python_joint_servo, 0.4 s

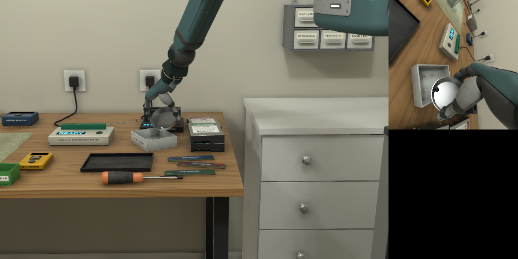R joints 54 88 54 0 -34, 465 -571 87, -22 -27 -94, 88 -46 -8, 82, tips 14 -5 125, 21 94 125, 4 91 125. Torso joints 835. Camera 378 842 444, -1 -96 -27, -100 1 0
arm.servo_j([0.945, 1.533, 0.950, 0.007, -0.588])
arm.gripper.move(0.082)
arm.move_thumb(0.014, -0.005, 0.125)
arm.move_index(0.021, 0.094, 0.125)
arm.move_middle(0.004, 0.091, 0.125)
torso.move(0.835)

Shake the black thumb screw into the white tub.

arm.servo_j([0.925, 1.533, 1.030, -0.162, -0.769])
arm.gripper.move(0.067)
arm.move_thumb(0.015, 0.010, 0.127)
arm.move_index(0.021, 0.085, 0.126)
arm.move_middle(0.004, 0.086, 0.125)
